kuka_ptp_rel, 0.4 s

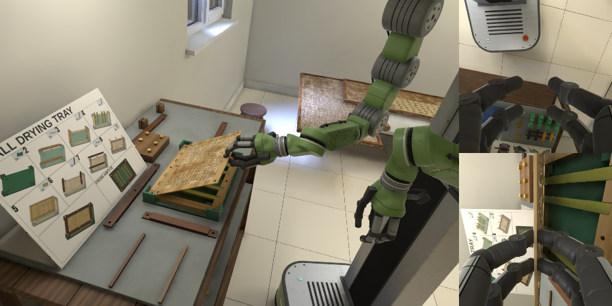R joints -39 -15 18 95 103 73 44, 541 -67 144, 88 -25 -41, -40 8 -91, 0, tips 19 -5 146, 18 7 145, -18 6 145, -18 -6 145. L joints -3 -55 26 138 126 140 34, 194 192 123, 0 0 -100, 7 100 0, 27, tips 18 21 146, 18 -21 146, -18 -22 146, -18 22 146. Torso joints 802. Base. Camera 595 694 665, -6 -83 -56, -100 0 10

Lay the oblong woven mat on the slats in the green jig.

R: PTP_REL {A1 -2.24, A2 0.68, A3 -3.47, A4 -3.79, A5 -3.37, A6 -1.73, A7 8.36}
R: GRIP(0.1)
L: PTP_REL {A1 0.02, A2 0.03, A3 0.06, A4 -0.06, A5 -0.05, A6 0.07, A7 -0.07}
L: GRIP(26.6)
